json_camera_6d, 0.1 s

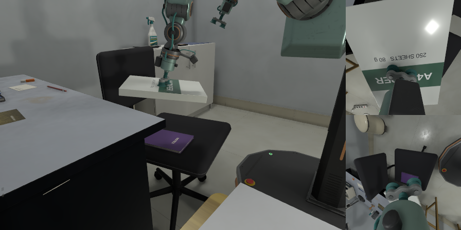R 213 -430 983, -40 83 39, 91 41 5, 40. L -37 -117 789, -24 88 42, 35 -32 88, 0. Camera 926, -3 -93 -37
{"right": {"position": [0.213, -0.430, 0.983], "rotation": [0.119, -0.374, 0.920, 0.910, 0.412, 0.050], "gripper": 0.040}, "left": {"position": [-0.037, -0.117, 0.789], "rotation": [-0.903, -0.363, 0.231, 0.354, -0.320, 0.879], "gripper": 0.000}}

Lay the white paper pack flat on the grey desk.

{"right": {"position": [0.214, -0.430, 0.983], "rotation": [0.120, -0.375, 0.919, 0.909, 0.413, 0.050], "gripper": 0.040}, "left": {"position": [-0.060, -0.130, 0.739], "rotation": [-0.926, -0.357, 0.121, 0.248, -0.335, 0.909], "gripper": 0.000}}
